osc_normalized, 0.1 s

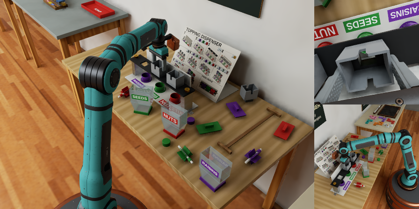R 682 422 171, 0 -1 -100, -6 100 -1, 73. Base. Camera -52 -683 1000, 41 65 -64, 82 -56 -4

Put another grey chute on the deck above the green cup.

[0.000, 0.003, 0.001, 0.000, 0.000, 0.000, -0.53, 0.000, 0.000, 0.000]
